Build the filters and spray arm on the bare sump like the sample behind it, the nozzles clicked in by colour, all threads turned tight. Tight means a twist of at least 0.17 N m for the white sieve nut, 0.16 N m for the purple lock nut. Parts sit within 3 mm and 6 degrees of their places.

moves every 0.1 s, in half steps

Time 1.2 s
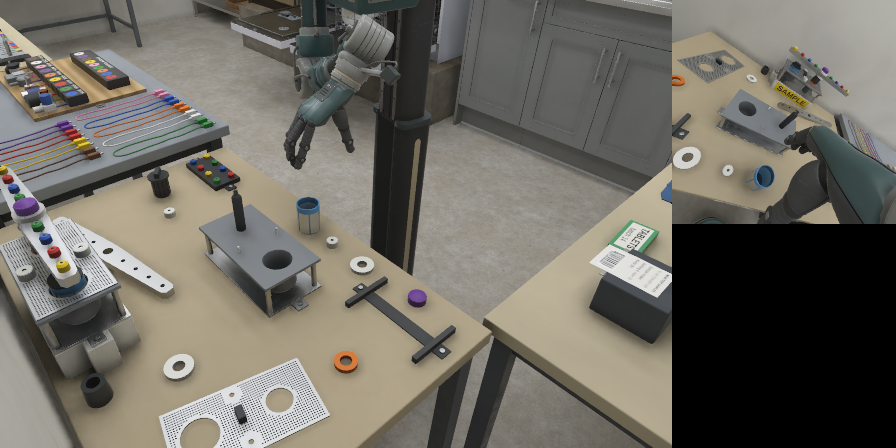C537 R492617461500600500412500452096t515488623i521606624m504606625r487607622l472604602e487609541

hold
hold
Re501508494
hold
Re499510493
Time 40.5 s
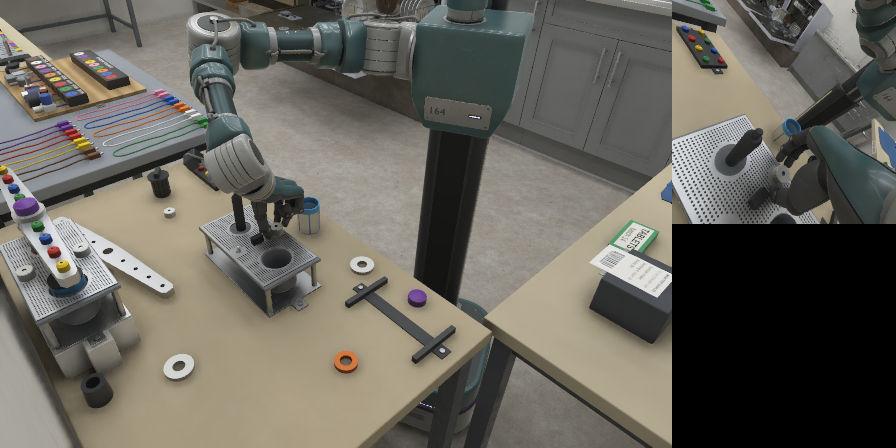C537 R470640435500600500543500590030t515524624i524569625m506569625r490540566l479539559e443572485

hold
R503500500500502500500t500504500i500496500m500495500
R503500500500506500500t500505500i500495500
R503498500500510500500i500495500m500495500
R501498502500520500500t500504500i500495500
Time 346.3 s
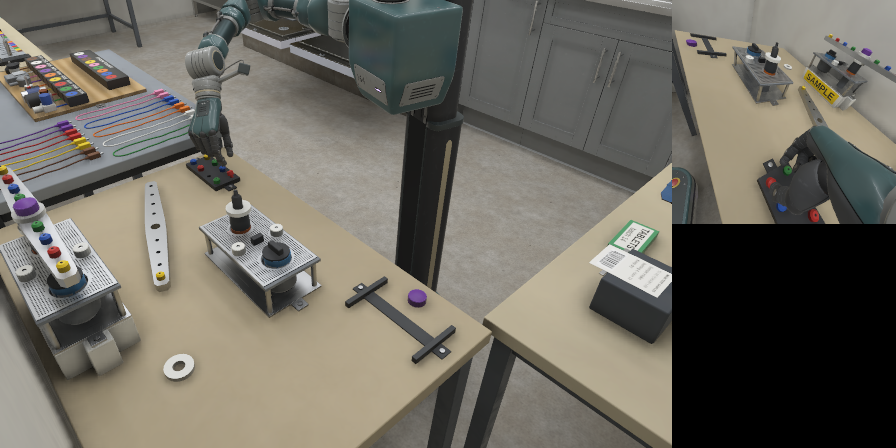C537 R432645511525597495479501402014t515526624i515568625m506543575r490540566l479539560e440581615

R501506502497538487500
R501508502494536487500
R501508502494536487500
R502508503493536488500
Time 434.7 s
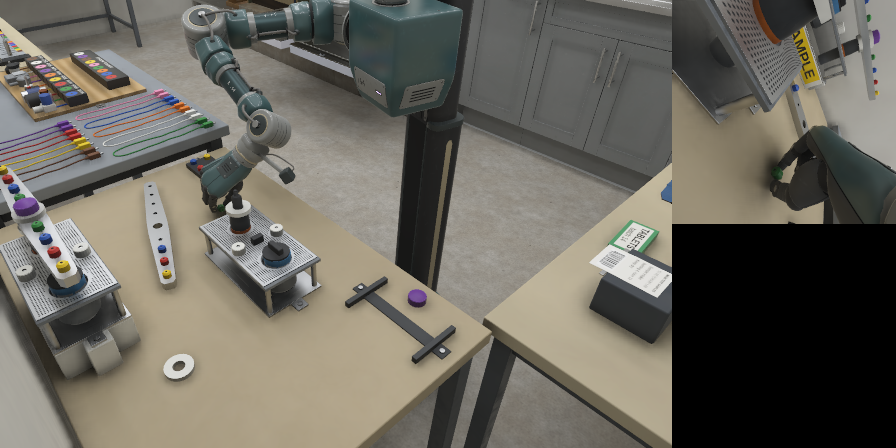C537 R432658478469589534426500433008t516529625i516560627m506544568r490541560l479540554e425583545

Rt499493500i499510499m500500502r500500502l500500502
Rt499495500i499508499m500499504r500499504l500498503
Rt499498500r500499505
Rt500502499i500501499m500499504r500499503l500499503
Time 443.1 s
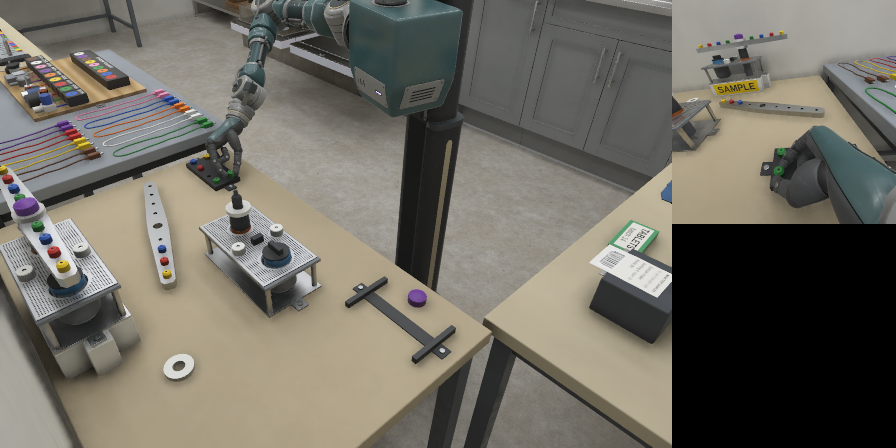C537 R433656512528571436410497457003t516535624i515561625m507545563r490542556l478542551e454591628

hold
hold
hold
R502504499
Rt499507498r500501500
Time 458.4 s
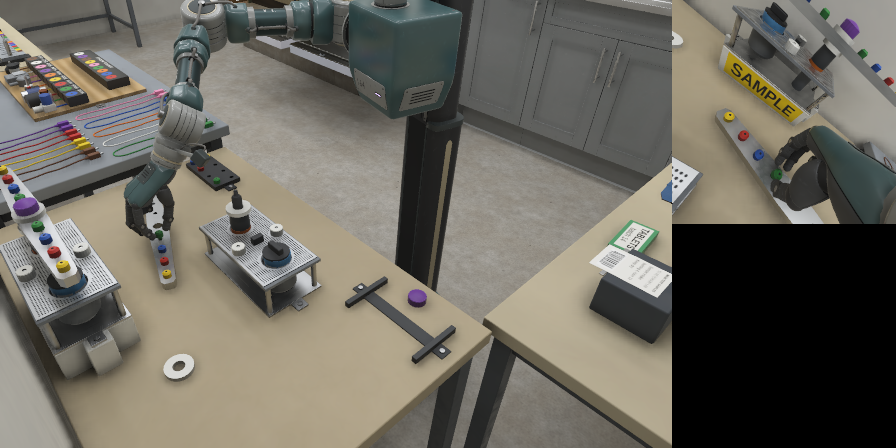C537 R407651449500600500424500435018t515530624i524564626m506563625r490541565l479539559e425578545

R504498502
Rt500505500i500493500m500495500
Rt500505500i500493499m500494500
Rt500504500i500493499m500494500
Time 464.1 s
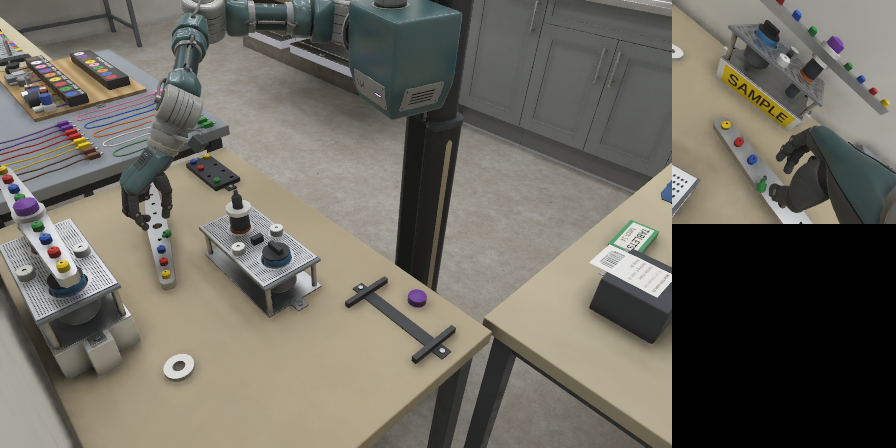C537 R408643448500600500424500435030t515520626i523576628m505554617r490540566l479539559e425573545

Rt500467497i494529496m501491461
Ri494516496m501497476
Rm501499490
Ri498502499m500499494
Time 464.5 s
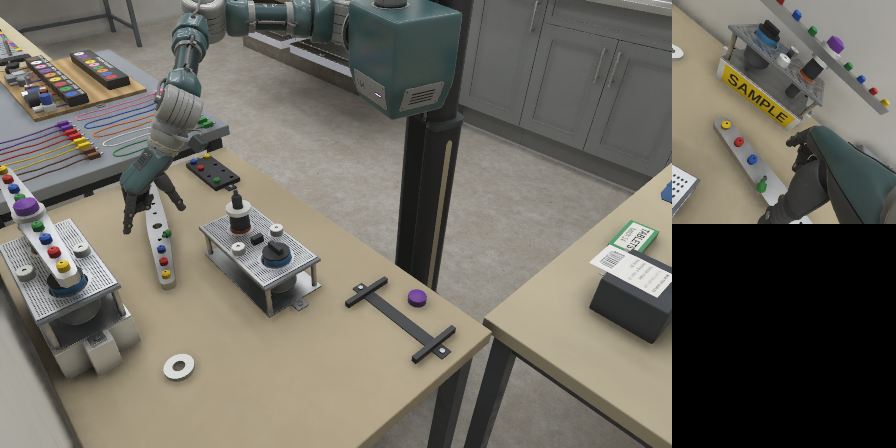C537 R408643448500600500424500435070t515489623i516605624m506543579r490540566l479539559e425573545

hold
R503494500499504498500t500510501i499495501
R504486502496508495500t500516501i499491501
R505486503492516493500t500515501i500488500
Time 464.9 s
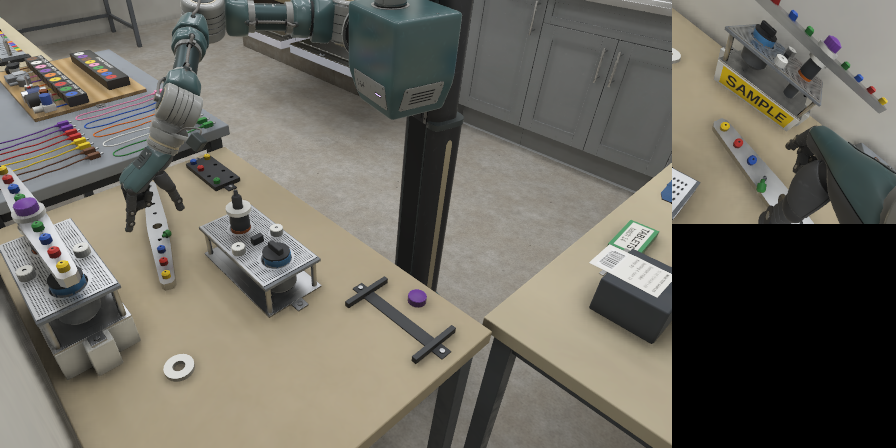C537 R408642449501600499422501438059t515496624i515597626m506543574r490540566l479539559e425573546

R507492505488526492500t500512500i500493499
R509498505485532491500t500513500
R509500505483534491500t500514500i500495499
R509500505481532492500t500513500i500489500
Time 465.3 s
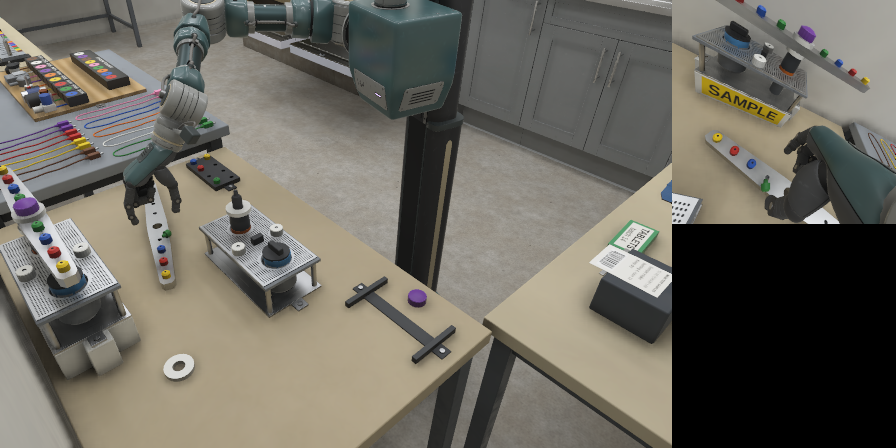C537 R409641449507599488411500455038t515513624i515589625m506543574r490540566l479539559e424575548

R509500508482532494500t500510500i500488500e497510510
R511502507482532494500t500508500i500488500e498512507
R509504505482534494500t500507500i500488500e498516507
R509506505481534495500t501500500i500496500e498522504
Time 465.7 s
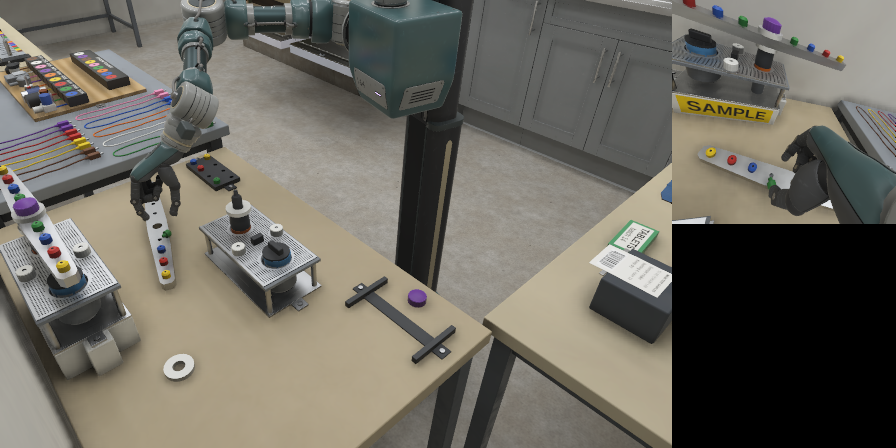C537 R410641450507596473403501477020t515524624i515574625m506543574r490540566l479539559e423577551

R509508505480534498500t501510498i501488498m500500498r500500498l500500499e500520503
R507508505482532499500t500502500i500496500m500501500r500500501l500500501
R508508504482532499500t500506499i501492499r500501500l501500500
R507504502480532501500t501514496i502485496m500500498r500501498l501501498
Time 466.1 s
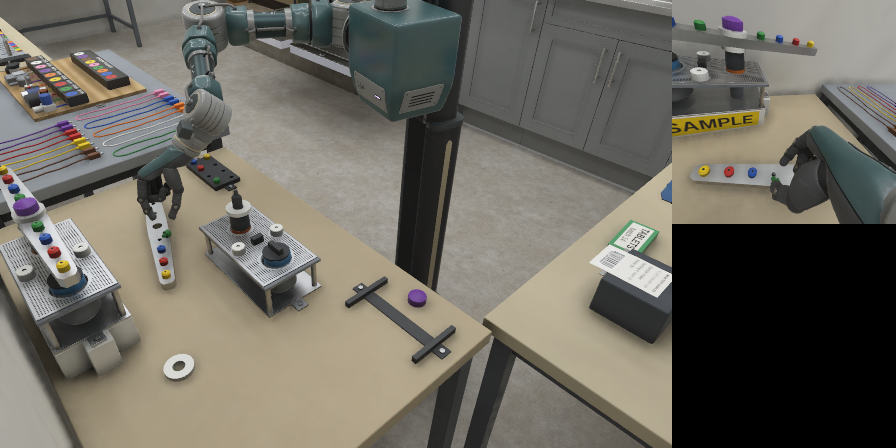C537 R411643451500591459400501501011t515529624i516566625m506544573r490540566l479539560e423582551

R507510502481532502500t500498500i500501500m500500501r500500501l501500500
R506510501483534504500i499505501r500499501l500500501
R508510501481534505500
R508510501481532505500e505524483
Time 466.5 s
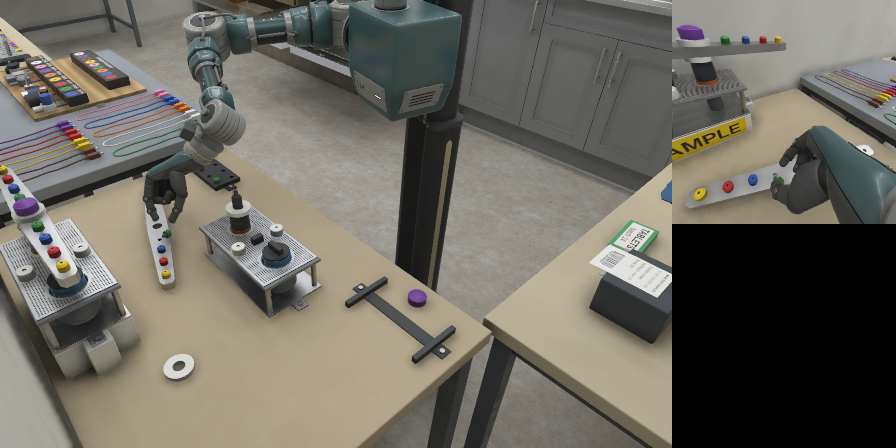C537 R412645451487585448403500524012t515528624i516566625m506544574r490540566l479539560e424588549

R507510502482532507500t500498501e508532478
R506510501482534509500e511548478
R507512499482534509500e514562479
R507512499483530508500e516564482
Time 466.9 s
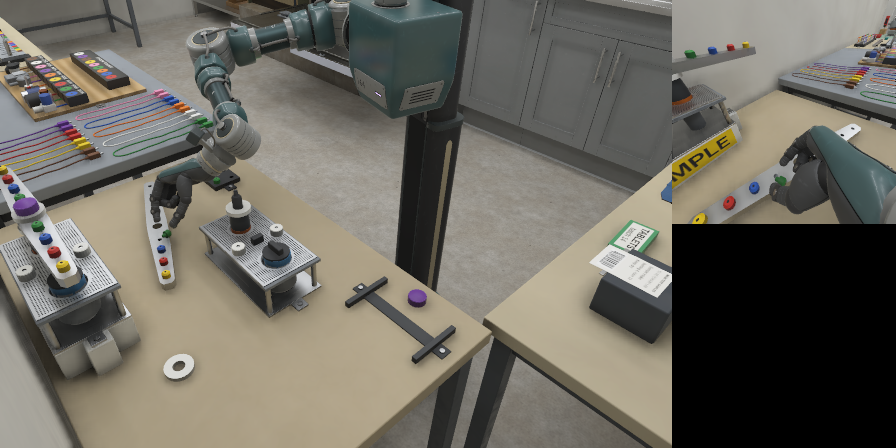C537 R412647451470576442411500546014t515526625i516567625m506544574r490540566l479539560e426597544

R507514499488524507500e519564485
R504514499492516506500e517552489
hold
hold
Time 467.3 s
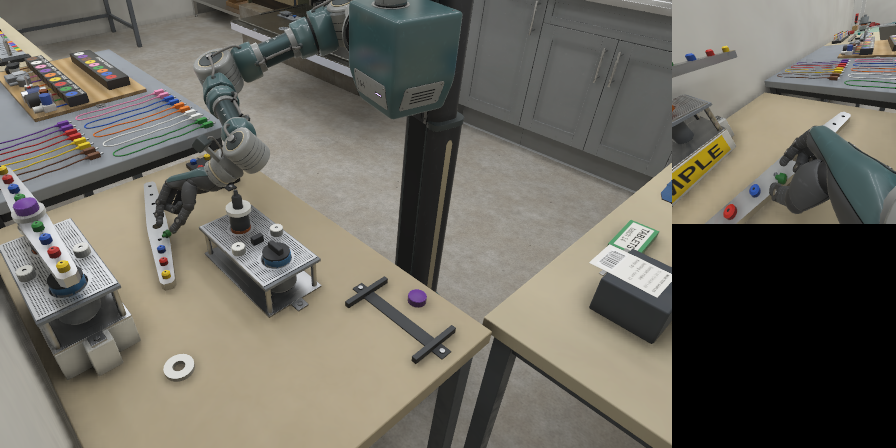C537 R412649451460571442418501557014t515526625i516567625m506544574r490540566l479539560e429607542

hold
hold
R500512500e505518503
R498524501e511536507
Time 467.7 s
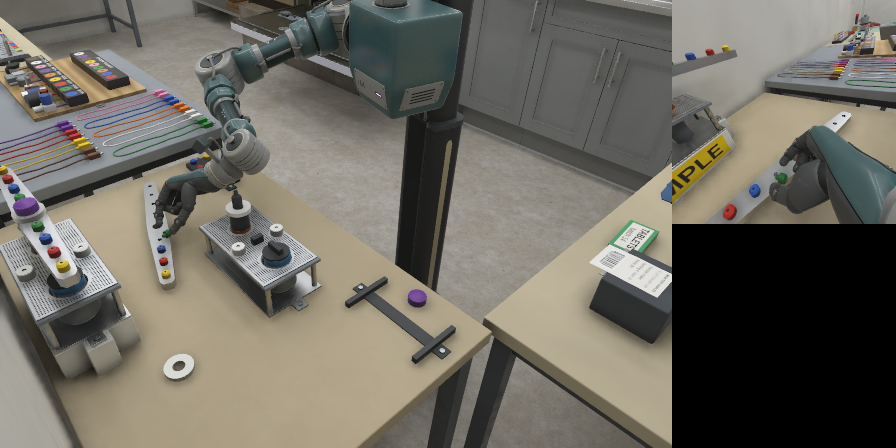C537 R412651451461571442418501557014t515526625i516567625m506544574r490540566l479539560e429608542

R500528503e512540508
R501520502e509528505
R502510499e507516502
hold
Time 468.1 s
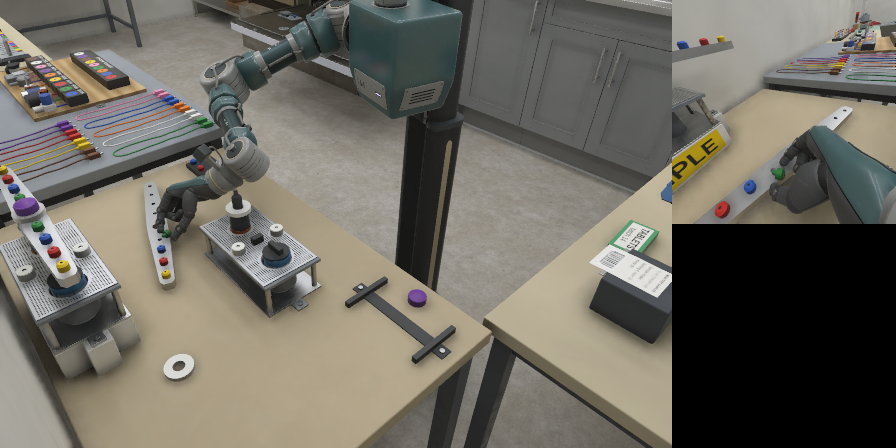C537 R411654451461571442418501557014t515526625i516567625m506544574r490540566l479539560e431614544

R503500500
R503500500
hold
R500500500
R498500501e504512505
Ri499501501
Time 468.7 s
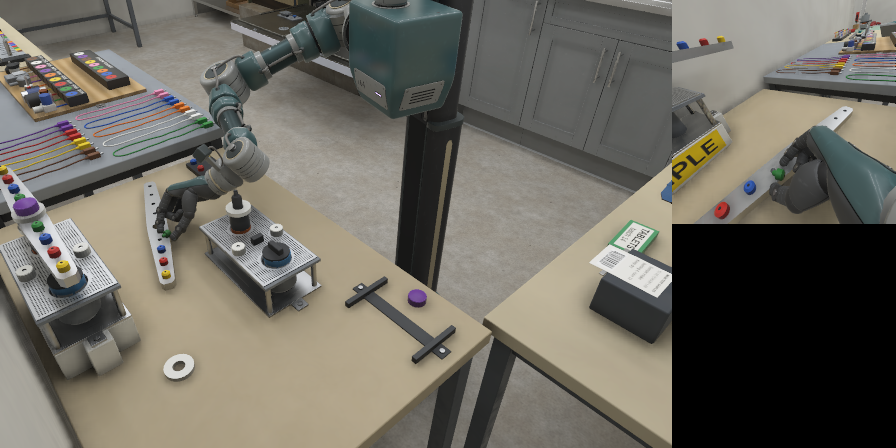C537 R411654452460571442418501557014t515526625i516567625m506544574r490540566l479539560e432615544

R501500502
hold
Ri499502500
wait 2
Rt500506500i500496500
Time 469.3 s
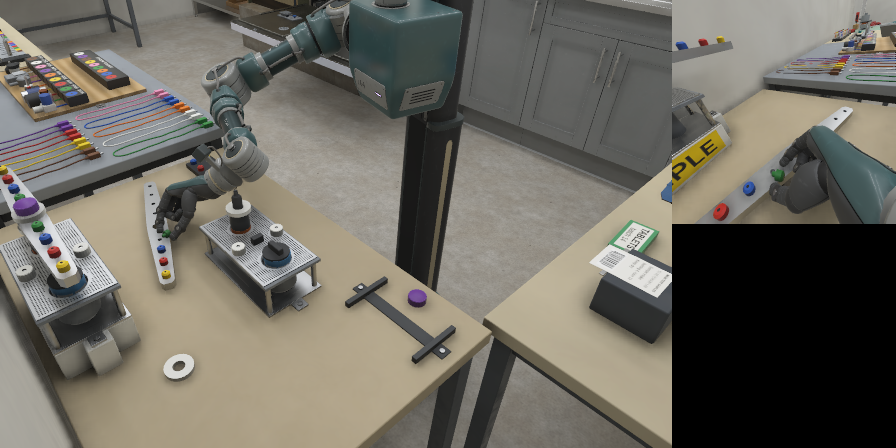C537 R411654452460571442418501557014t515526625i515566625m506544574r490540566l479539560e432616545

hold
Rt500506500i500495500
Rt500506500i500494500
Rt500505500i500495500
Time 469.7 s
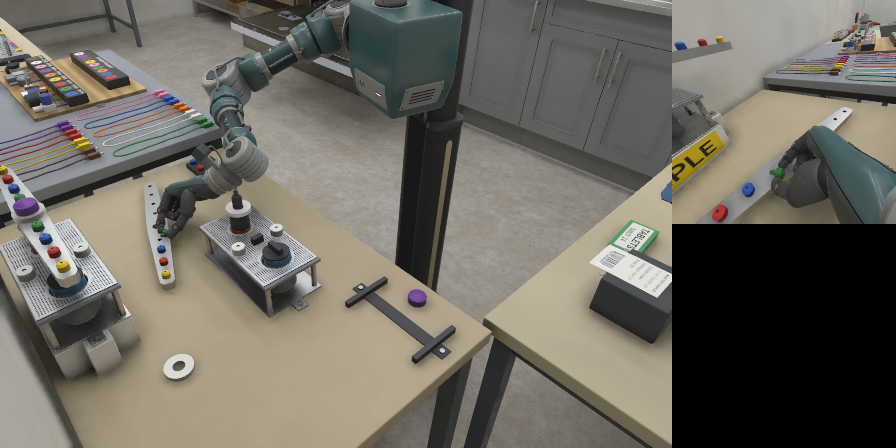C537 R410654452460571442418500557004t515533625i516562626m506544574r490540566l479539560e432615545

Rt500505500i501494500
Rt500504498i500495498
Rt500508497i501491497m500500497r500500498l500500498
Rt501509496i501491496r500500497l501500497
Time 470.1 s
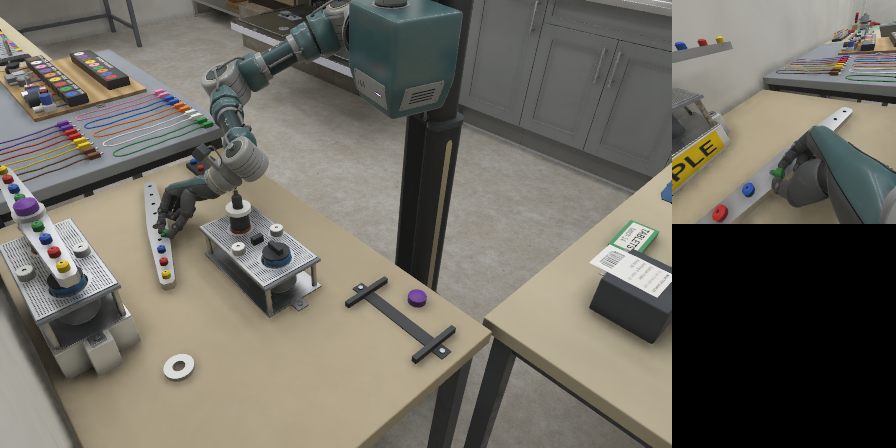C537 R410654452460571442418500557003t515534624i516560626m506544573r490540565l479539559e432615545

Rt501510497i502491497m500500497
Rm500500497r500500497l501501497
Rt501507499i501494499m500500497r500500497
Rt501505499i500495499m500500497l500500498
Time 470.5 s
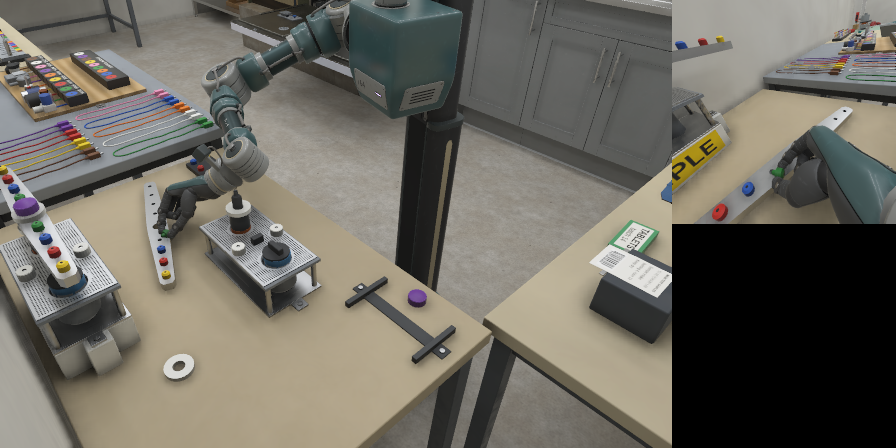C537 R411654452460571442418501557003t515534625i516560626m506544569r490540562l479540555e432616545

R502492499m500500497r500501498l500500498
R502482499
R503470508508498497500m500500499
R506464521517494489500
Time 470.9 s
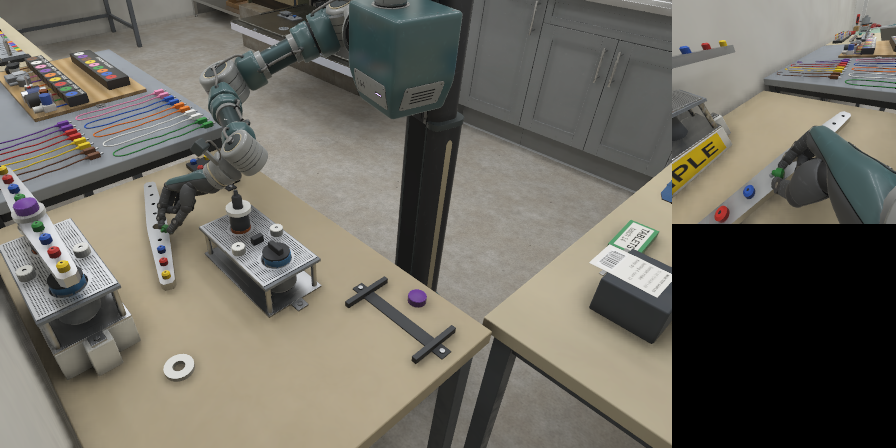C537 R411650453462574444417500556003t515534625i516560626m506544567r490541560l479540554e431614545

R509466537526492484500
R512476547531490481500
R513484551533490481500
R513488551533490481500e486468521
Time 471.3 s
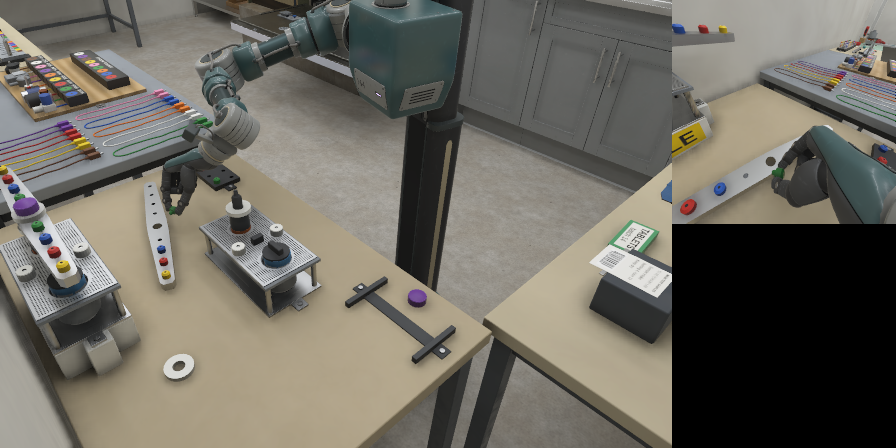C537 R413647462475587457414500551003t515534625i516560626m506544567r490541560l479540554e428608550

R514492550535490483500
R513494551535488483500
R513496551535488483500e487454513
R513494551536490484500e483432511
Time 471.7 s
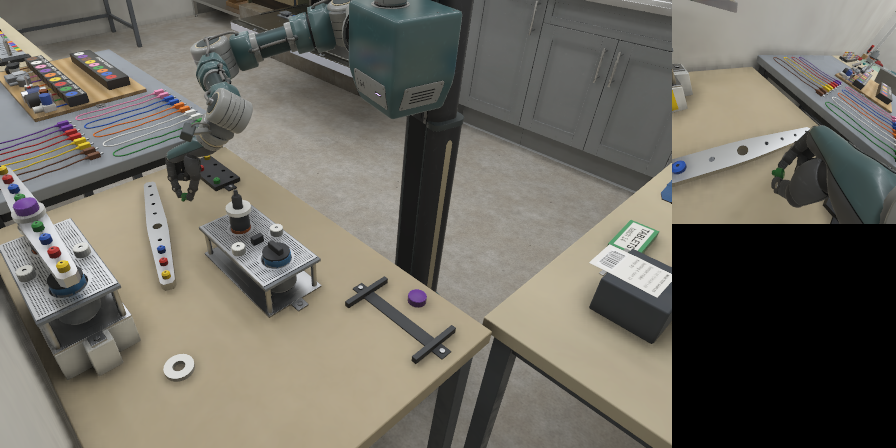C537 R416646474489597478410500543003t515534625i516560626m506544567r490541560l479540554e425601553

R514494550537490486500e485424504
R516498552537490486500e492432499
R516498552537490486500t501507498i501493498r500501499e494436499
R514498550536490487500t501508498i501492498m500500499l500501500e496434495
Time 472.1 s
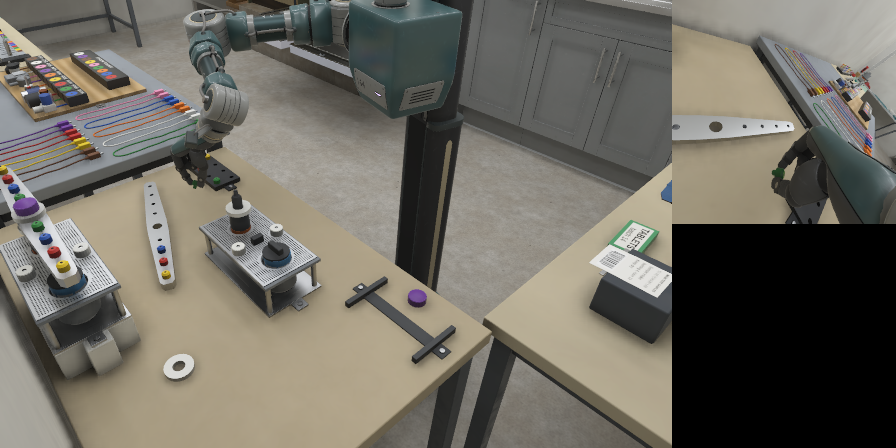C537 R419646487501600507406498535003t515534625i516560626m506544567r490541560l479540554e423587554

R514500550536490487500t501509497m500500498r499501498l500501499
R514500550537490489500t501510497i502490497m500500497l500501498
R516504552537490489500t500508497i501492497r500501498
R516504552538490490500t500505499i501494498m500500499r500501499e513408464
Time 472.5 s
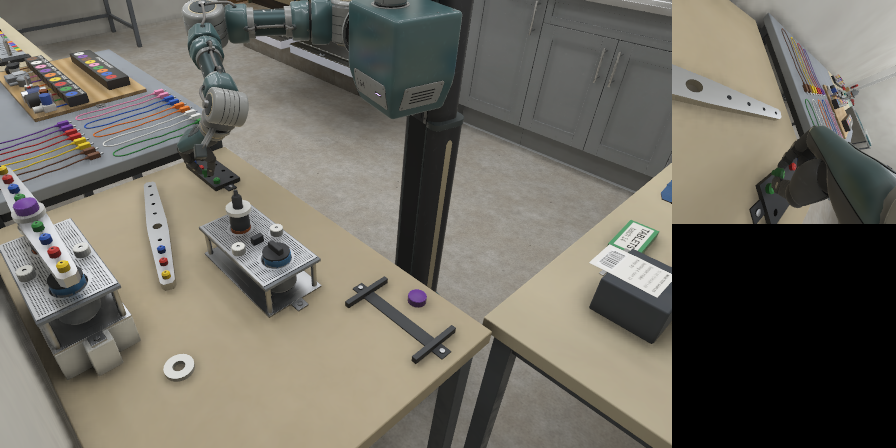C537 R422646499508594532404498528003t515534624i516560626m506544565r490542558l478541552e423581554

R516506552538490490500i500495498m500500501r500500501l500500501e518388452
R514500550538490493500m500500502l500499502e517424461
R517510550537490491500m500500503r500499502e508480475
R514514550538490493500e508494471
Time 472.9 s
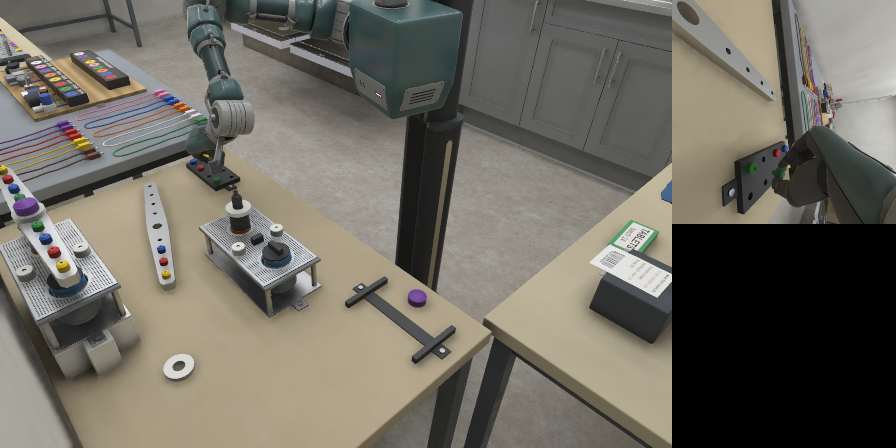C537 R425648511509582557402497520003t515534625i515560625m506544567r490541559l478540554e426565546

R514522543535490495500e510496461
R512530528530490496500e511504456
R510528515520494497500
R505516506
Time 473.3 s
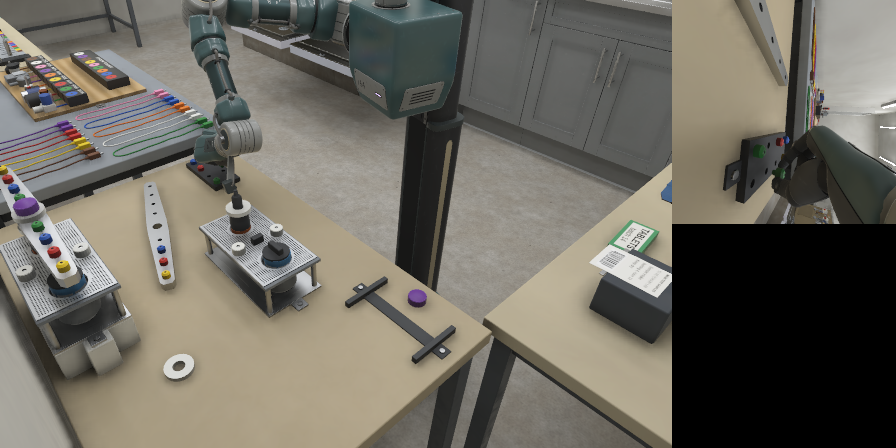C537 R427653517508569572401497514003t515534625i515560625m506544568r490541560l478540554e428566539

hold
R503500500
hold
R503502500
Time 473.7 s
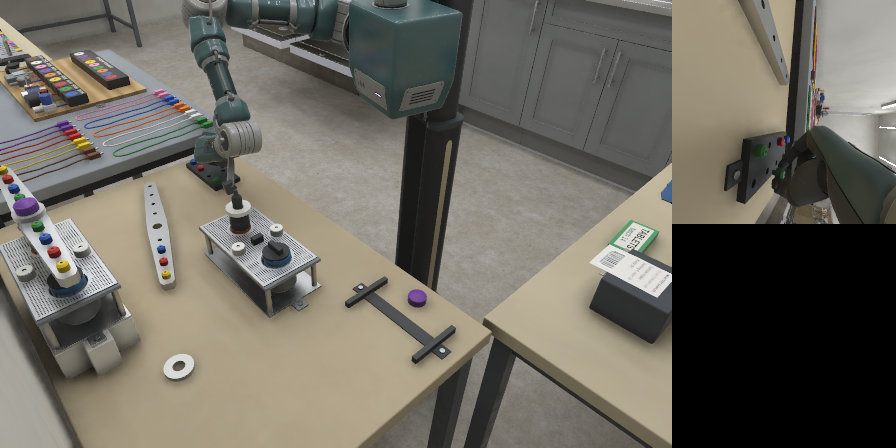C537 R427653517508569572401497514003t515534625i515560625m506544568r490541560l478540554e428566539

R503504500
R503508500
R503508500
R503508500
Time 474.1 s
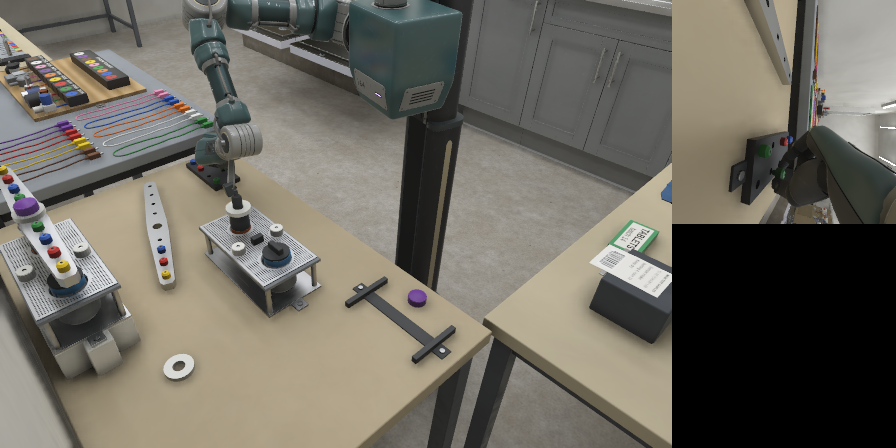C537 R427655517508569572401497514003t515534625i515560625m506544568r490541560l478540554e427567538

R502506499
R502506499
R502506499
hold
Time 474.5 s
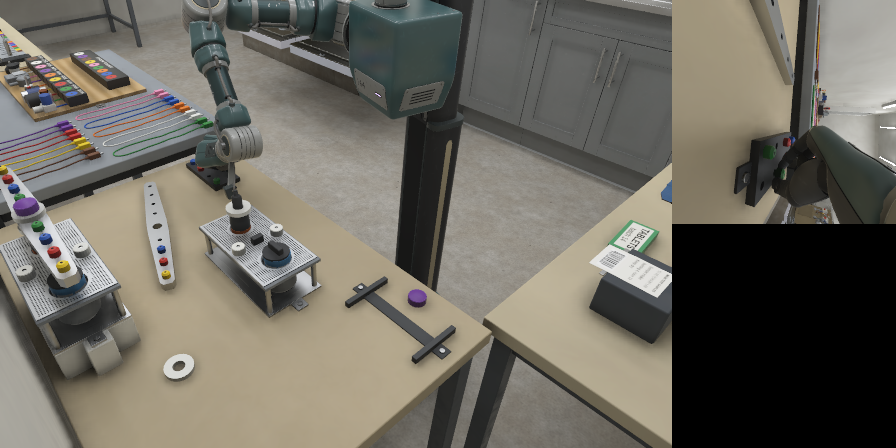C537 R427656517508569572401497514003t514534625i515560625m506544568r490541560l478540554e427569538

hold
hold
Rt501503499i500497499
Rt501500500i500499500
Rt500499500i500501500
